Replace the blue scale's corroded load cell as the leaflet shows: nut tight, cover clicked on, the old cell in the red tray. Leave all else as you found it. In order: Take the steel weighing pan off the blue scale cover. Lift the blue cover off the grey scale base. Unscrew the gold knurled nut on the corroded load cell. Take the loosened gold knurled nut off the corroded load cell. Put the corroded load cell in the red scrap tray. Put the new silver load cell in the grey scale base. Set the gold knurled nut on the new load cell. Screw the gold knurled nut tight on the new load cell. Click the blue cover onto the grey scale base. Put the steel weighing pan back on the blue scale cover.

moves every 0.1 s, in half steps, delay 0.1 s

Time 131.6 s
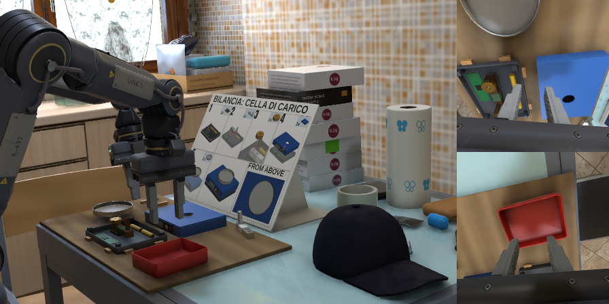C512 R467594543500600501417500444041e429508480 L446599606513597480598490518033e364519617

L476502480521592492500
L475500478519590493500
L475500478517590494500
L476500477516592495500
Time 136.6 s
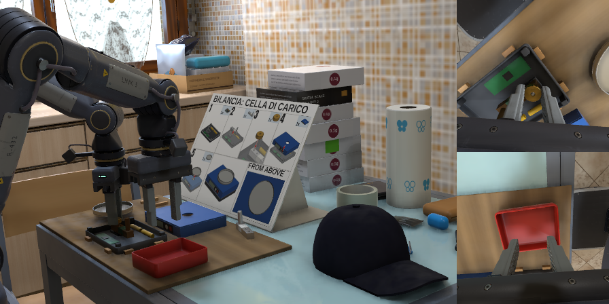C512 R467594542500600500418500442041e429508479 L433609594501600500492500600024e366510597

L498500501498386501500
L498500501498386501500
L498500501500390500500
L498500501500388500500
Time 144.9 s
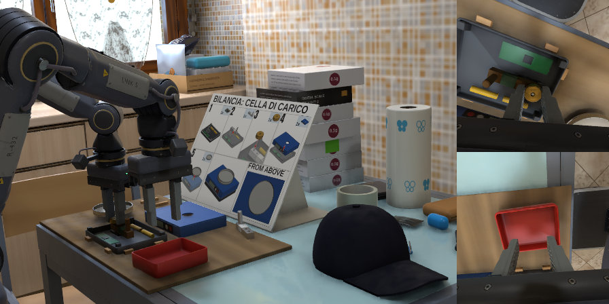C512 R467594542500600500418500442041e429508479 L433609594500600500411500545023e367508589

L497500499500388500500e510496459
L497500499500388500500
L497500499500386500500
L498500501500390500500
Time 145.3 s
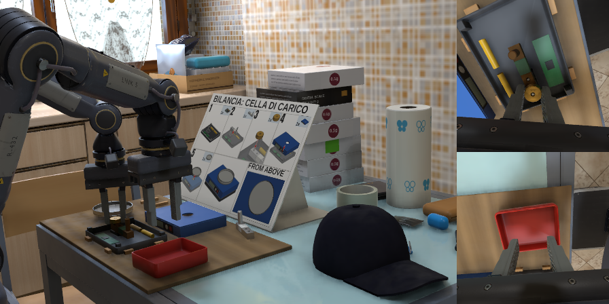C512 R467594542500600500418500442041e429508479 L433609594500600500406500466023e369507581

L498500501500390500500
L498500501500388500500
L498500501500388500500
L498500501500388500500
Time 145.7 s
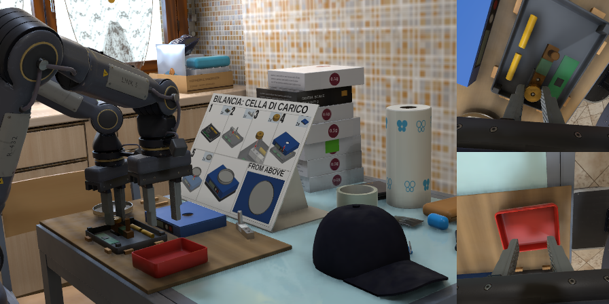C512 R467594542500600500418500442041e429508479 L433609594500600500469500405023e371508572

L500500500500394500515
L500500500500430500510
L498500501500468500500
hold
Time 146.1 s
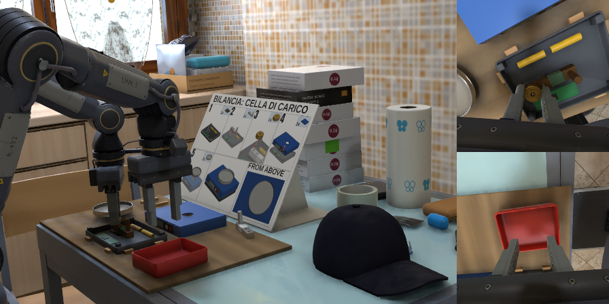C512 R467594542500600500418500442041e429508479 L433609594500600500512500401037e373509566

hold
hold
hold
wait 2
L499498498500546500500
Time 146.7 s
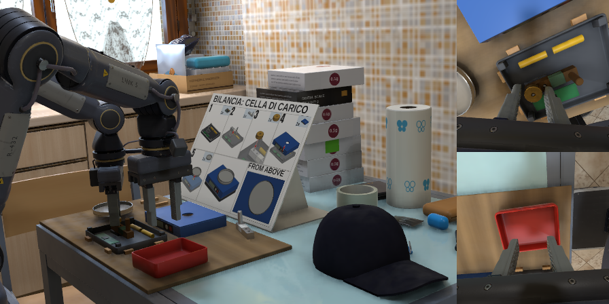C512 R467594542500600500418500442041e429508479 L433609594500600500511500401033e373509566

L499498498500590500500
L498498501500610500500
L498500501500610500500
L497500499500614500500
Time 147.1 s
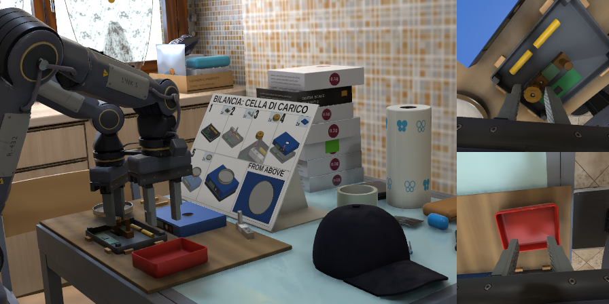C512 R467594542500600500418500442041e429508479 L434609594500600500452500412033e371508574

L497498499500614500500
L497498499500614500500
L498498501500610500500
L498498501500612500500
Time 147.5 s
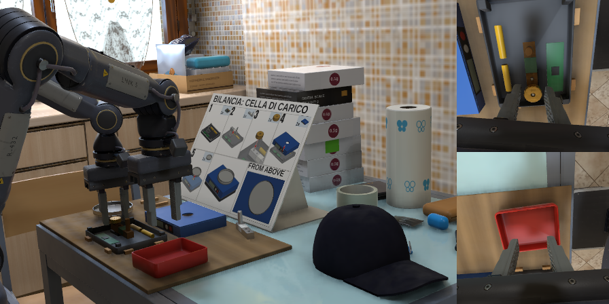C512 R467594542500600500418500442041e429508479 L433609594500600500401500485033e369507583

L497498499500612500500
L497498499500610500500
L497500499500612500500
L498500501500614500500
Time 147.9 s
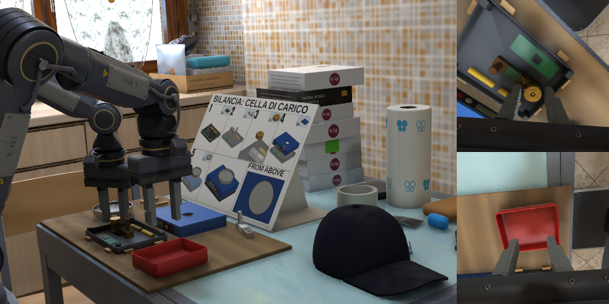C512 R467594542500600500418500442041e429508479 L433609594500600500421500561033e367508590

L497498499500612500500
L499498498500614500500
L499498498500612500500
L498500501500614500500
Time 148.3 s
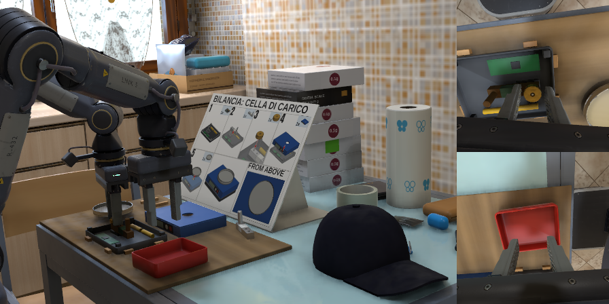C512 R467594542500600500418500442041e429508479 L433609594500600500480500598033e366510596

L498498501500612500500
L497498499500612500500
L499498498500612500500
L497500499500612500500
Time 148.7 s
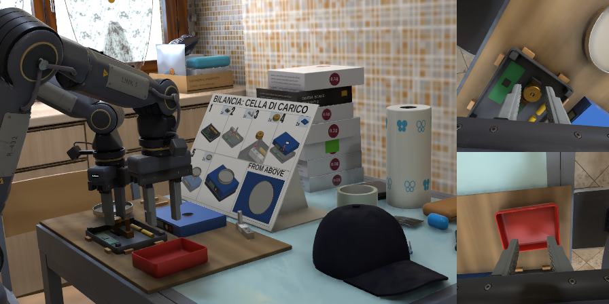C512 R467594542500600500418500442041e429508479 L433608594500600500565500576033e365512602

L498500501500612500500
L497500499500614500500
L499498498502612499500
L499498498502612499500
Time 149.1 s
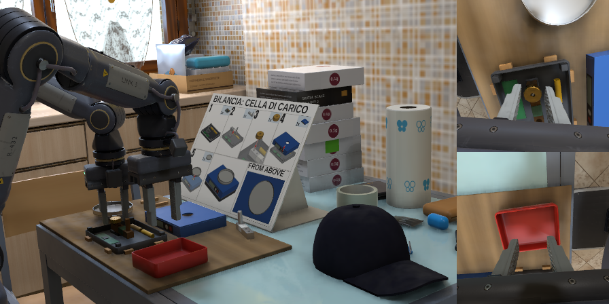C512 R467594542500600500418500442041e429508479 L433609594500600500599500514033e365514608

L497498499500610500500
L498498501500610500500
L498500501500614500500
L497500499500612500500
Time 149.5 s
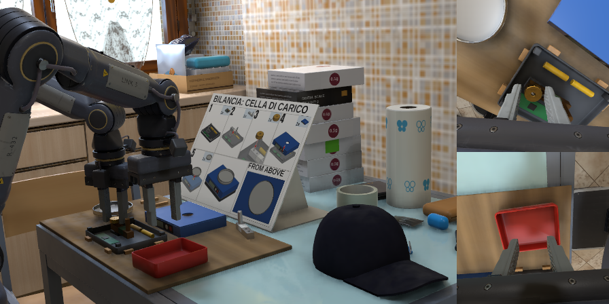C512 R467594542500600500418500442041e429508479 L433608594500600500579500438033e365517614

L499498498500612500500
L499498498500612500500
L498500501500604500467
L498500501500570500500
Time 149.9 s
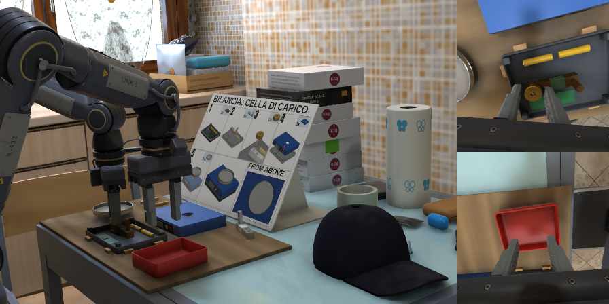C512 R467594542500600500418500442041e429508479 L434608594500600500501500400033e365521619

L497498499500530500500
hold
hold
hold
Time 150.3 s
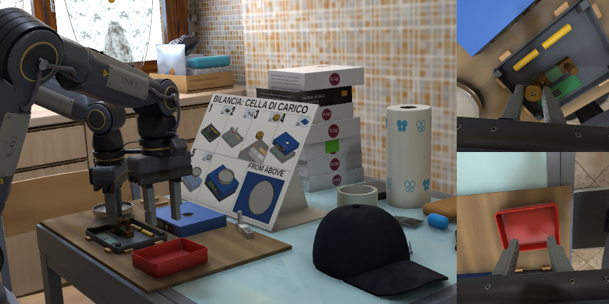C512 R467594542500600500418500442041e429508479 L433608594500600500488500401022e365522620

hold
hold
L500500500500456500500
L500500500500410500500
L500500500500390500500
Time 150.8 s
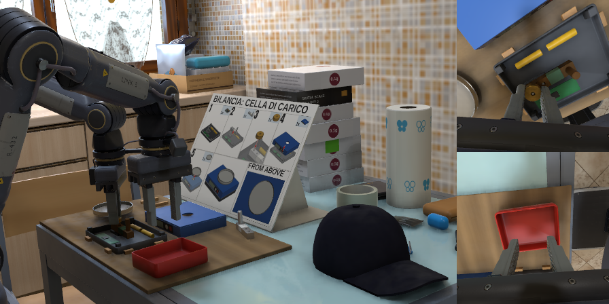C512 R467594542500600500419500442041e429508479 L433608594500600500518500402022e365520618

L498500501500388500500
L498500501500386500500
L498500501500386500500
L498500501500388500500
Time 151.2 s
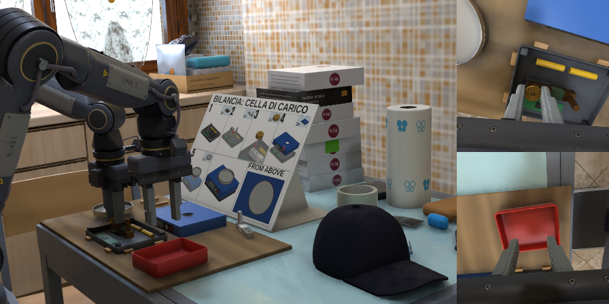C512 R467594542500600500418500442041e429508479 L433608594500600500584500445022e365516612

L498500501500388500500
L498500501500386500500
L498500501500384500500
L498500501500388500500
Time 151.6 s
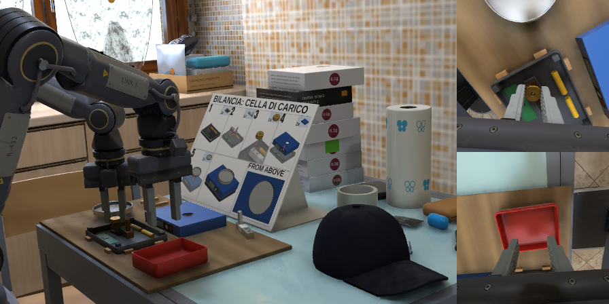C512 R467594542500600500418500442041e429508479 L434608594500600500594500534022e365513607

L498500501500386500500
L498500501500388500500
L498500501500388500500
L498500501500388500500
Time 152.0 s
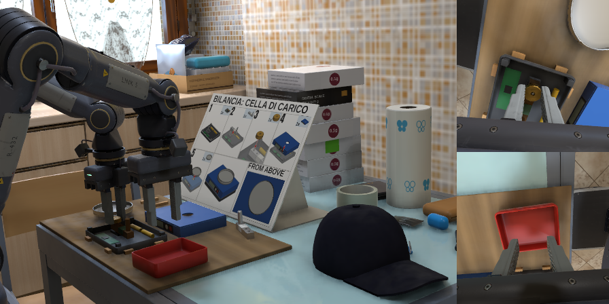C512 R467594542500600500418500442041e429508479 L434608594500600500550500587022e365511601

L497500499500388500500
L497500499500388500500
L497500499500386500500
L497500499500386500500
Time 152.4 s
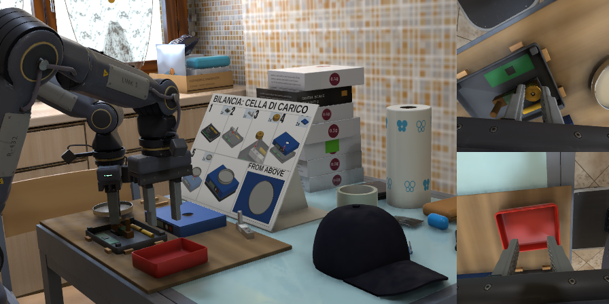C512 R467594542500600500418500442041e429508479 L434608594500600500470500596022e366509595

L497500499500390500500
L497500499500388500500
L497500499500386500500
L497500499499388498500
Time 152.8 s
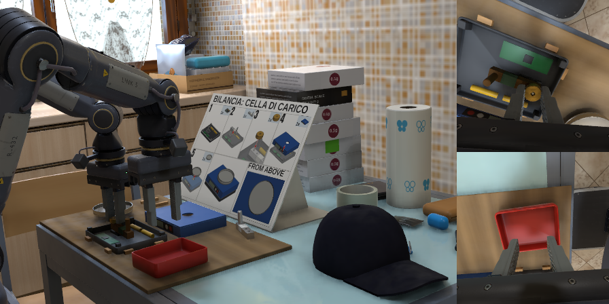C512 R467594542500600500418500442041e429508479 L433608594500600500407500536022e367508589

L497500499499386498500
L497500499500388500500
L497500499500390500500e512498459
L499500498499388498500
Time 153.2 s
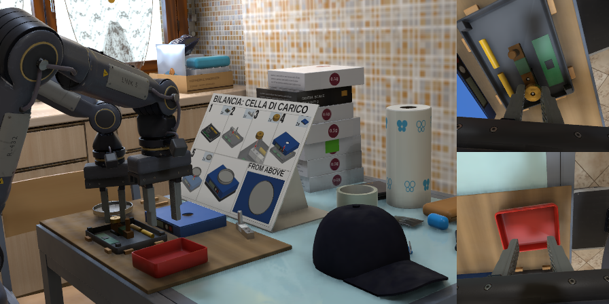C512 R467594542500600500418500442041e429508479 L433608594500600500406500466022e368507581

L500500500499388498500
L500500500500388500500
L498500501500388500500
L498502501500390500500
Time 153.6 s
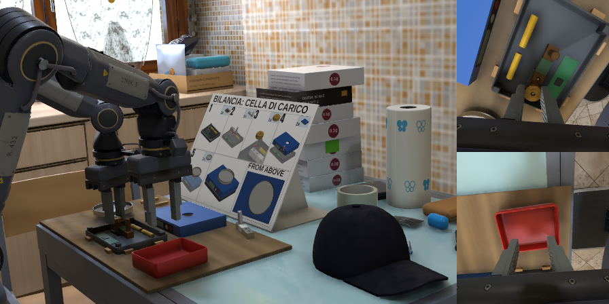C512 R467594542500600500418500442041e429508479 L433608594500600500460500409022e371507573

L498502501500394500514
L498500501500432500511
L498502501500468500500
hold
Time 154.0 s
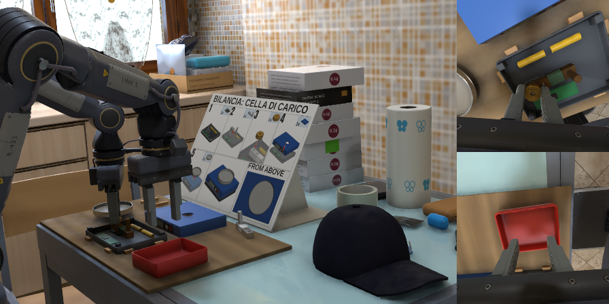C512 R467594542500600500418500442041e429508479 L433608594500600500512500401031e372508567

hold
L499498498
hold
hold
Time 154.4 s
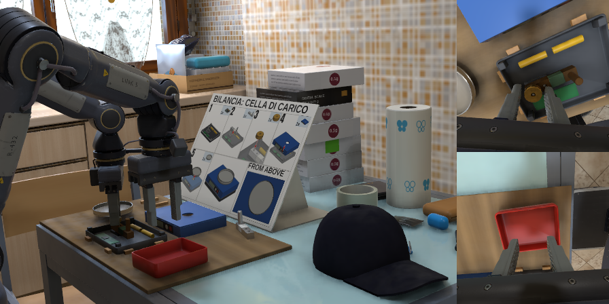C512 R467594542500600500418500442041e429508479 L434608594500600500511500401033e373509567

hold
L498498501500546500500
L497500499500590500500
L498500501499610498500
L497498499499614498500
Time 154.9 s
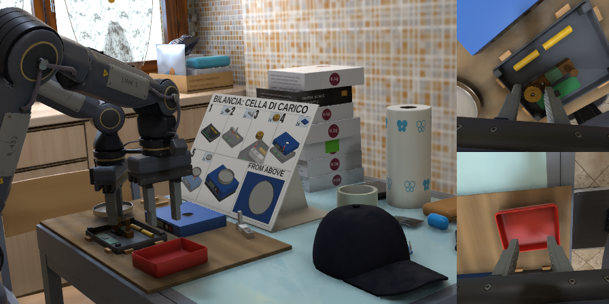C512 R467594542500600500418500442041e429508479 L434609594500600500460500408033e371508573

L496498500500612500500
L497498499502612499500
L498500501500612500500
L498498501500610500500
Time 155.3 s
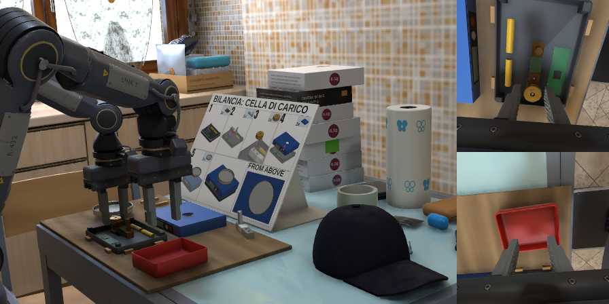C512 R467594542500600500418500442041e429508479 L433608594500600500406500465033e369507581

L498498501500612500500
L497498499500614500500
L497500499500612500500
L499500498500614500500
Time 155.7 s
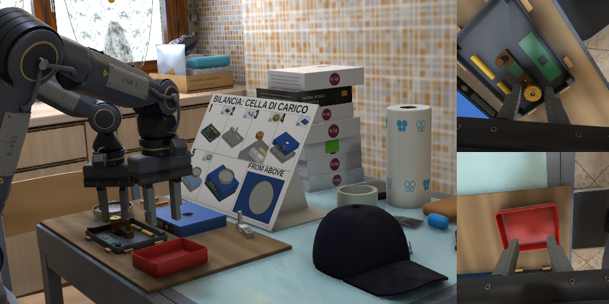C512 R467594542500600500418500442041e429508479 L433608594500600500410500543033e367508589

L497498499500614500500
L498498501500614500500
L498498501500610500500
L500500500500612500500
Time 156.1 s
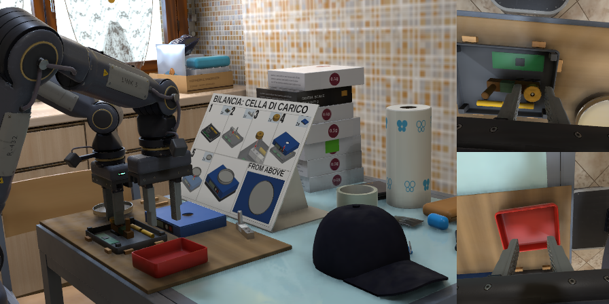C512 R467594542500600500418500442041e429508479 L433608594500600500470500596033e366509595

L499500498500612500500
L497500499500612500500
L497498499500612500500
L497498499500612500500
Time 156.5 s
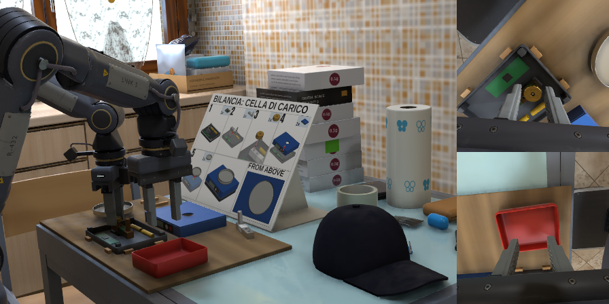C512 R467594542500600500418500442041e429508479 L433608594500600500540500592033e365511601

L499500498502612499500
L497500499502610499500
L497498499500612500500
L498498501500610500500
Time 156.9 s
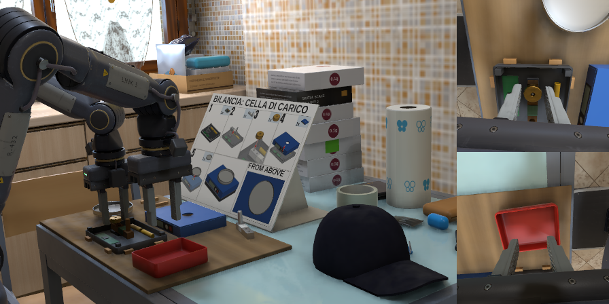C512 R467594542500600500418500442041e429508479 L433608594500600500594500534033e365513607

L500500500500610500500
L497500499500610500500
L499498498500612500500
L497498499500612500500
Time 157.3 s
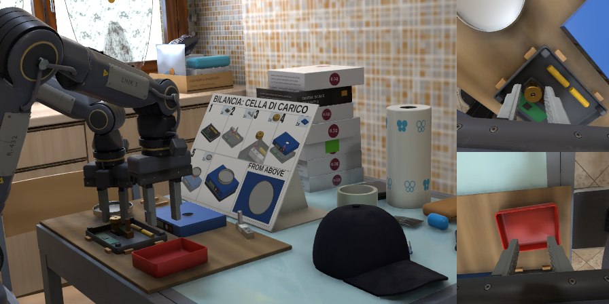C512 R467594542500600500418500442041e429508479 L433608594500600500584500446033e365516613

L497500499500612500500
L498500501500614500500
L500498500500614500500
L499498498500604500467
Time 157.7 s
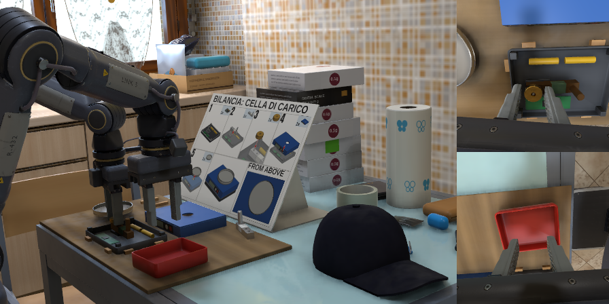C512 R467594542500600500418500442041e429508479 L433608594500600500529500404033e365520618

L497500499500568500500
L497500499500530500500
hold
hold
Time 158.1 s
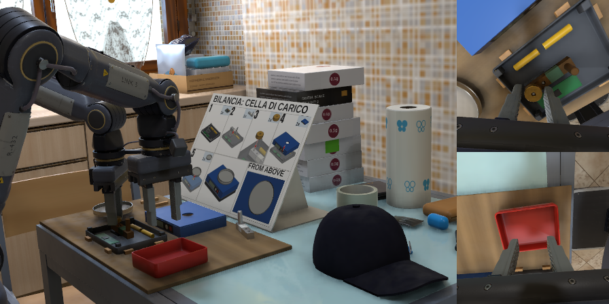C512 R467594542500600500418500442041e429508479 L433608594500600500487500401024e365522620

hold
hold
hold
L500498500499456498500
L500498500499412498500
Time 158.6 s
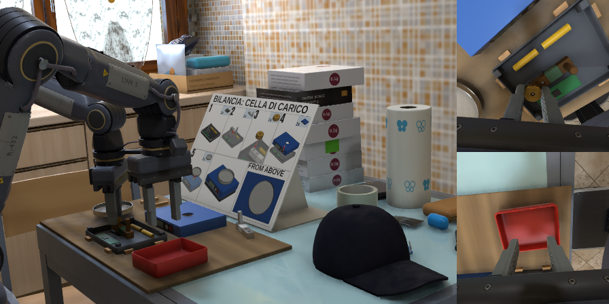C512 R467594542500600500418500442041e429508479 L433608594500600500498500400023e365521619

L498498501500392500500
L498498501500388500500
L498498501500390500500
L498498501500390500500
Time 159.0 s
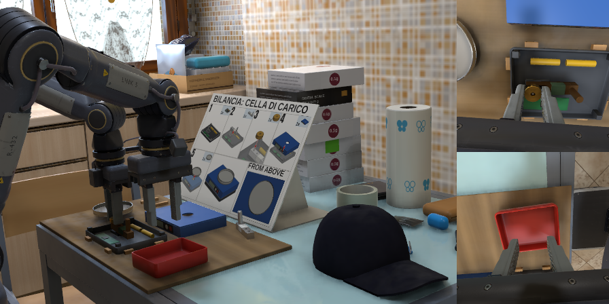C512 R467594542500600500418500442041e429508479 L433608594500600500576500435023e365517614

L498498501500392500500
L498498501500390500500
L498498501500390500500
L498498501500390500500
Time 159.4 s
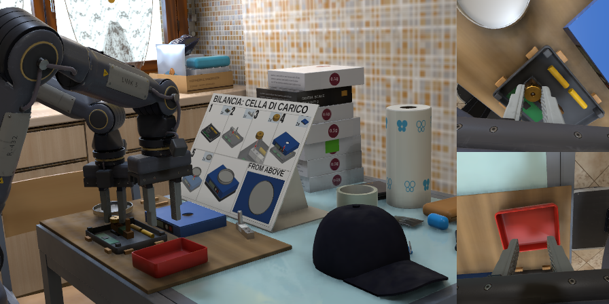C512 R467594542500600500418500442041e429508479 L433608594500600499600500499023e365514609

L498500501500390500500
L498500501500392500500
L498500501501392502500
L498500501501392502500
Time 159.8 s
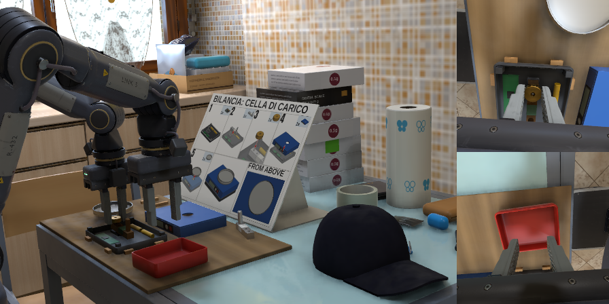C512 R467594542500600500418500442041e429508479 L434608594500600500564500577023e365512603

L498500501500390500500
L497500499500392500500
L497500499500392500500
L497500499500392500500
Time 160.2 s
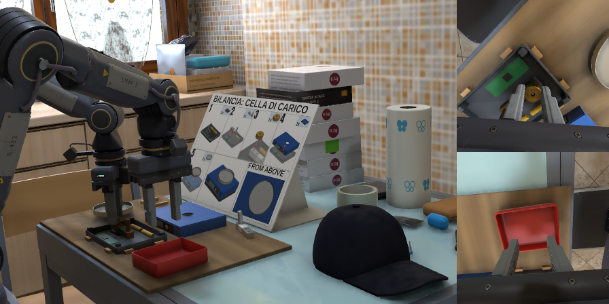C512 R467594542500600500418500442041e429508479 L433608594500600500500500600022e366510598

L497500499500390500500
L497500499500390500500
L497500499500390500500
L497500499500390500500
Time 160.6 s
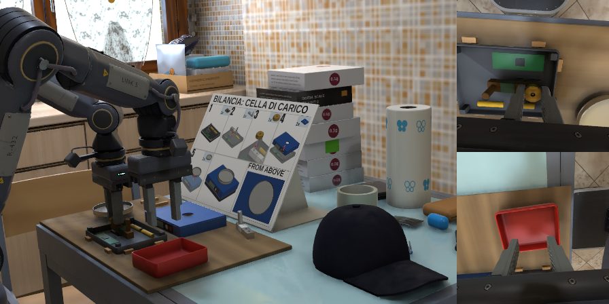C512 R467594542500600500418500442041e429508479 L433608594500600500429500570022e367508592

L497500499500392500500
L497500499500392500500
L497500499500390500500
L498500501500390500500
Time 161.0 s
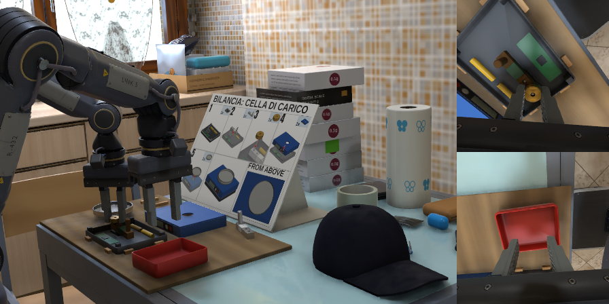C512 R467594542500600500418500442041e429508479 L433608594500600500400500499022e368507585

L498500501500392500500
L498500501500390500500e510500456
L497500499500392500500
L497500499500392500500
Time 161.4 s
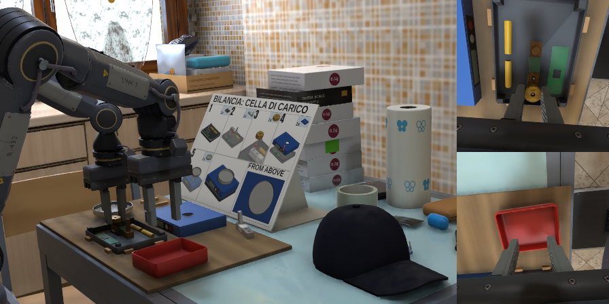C512 R467594542500600500418500442041e429508479 L433608594500600500430500428022e370507577

L497500499500392500500
L497500499500390500500
L497500499500392500500e520510445
L498500501500398500500e529520421
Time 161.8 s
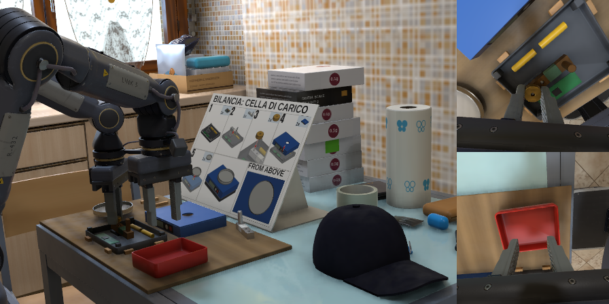C512 R467594542500600500419500442041e429508479 L433608594500600500502500400022e372508567

L500500500500436500500
L499500498500474500500e511512469
L498500501
hold
